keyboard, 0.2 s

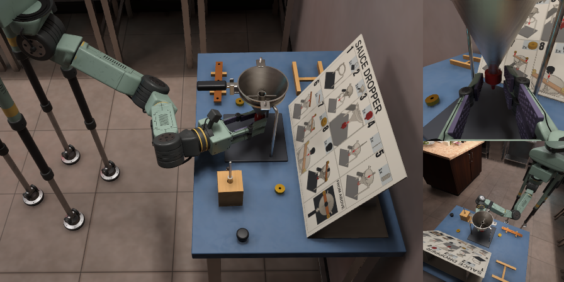R 90 896 755, 88 12 46, 46 -1 -89, 34. Base. Camera 1859, -2 79 61, 100 3 0

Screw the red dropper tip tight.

> f1 w2 e7 z5
